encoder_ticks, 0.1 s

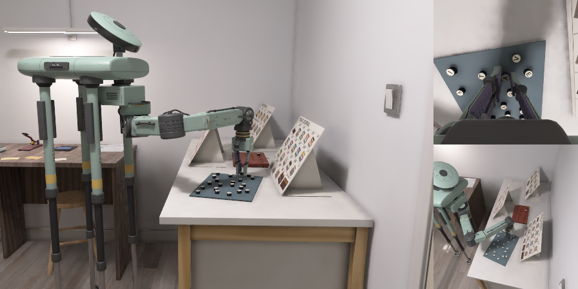R joints 47 96 -85 107 97 -92 -22, 705 59 44, 0 0 -100, 99 -13 0, 16. Torso joints 609. Base. Camera 1022 -1515 462, -26 95 -19, 96 27 1
2581,3143,1076,3262,3155,997,1798,16,609,0,0,2048

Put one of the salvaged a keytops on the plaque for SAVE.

2545,3164,1092,3248,3178,984,1924,9,609,0,0,2048
